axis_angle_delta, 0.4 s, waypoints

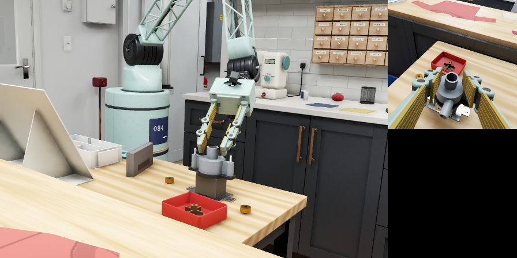R 745 -483 957, 24 -81 -53, -96 -29 0, 48. Camera 1314 -1351 1196, -58 79 -19, 80 60 4

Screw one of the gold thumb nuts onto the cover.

position: -0.3 -0.1 4.0; rotation: 0.33 0.33 -0.88 1.7; gripper: 4.0
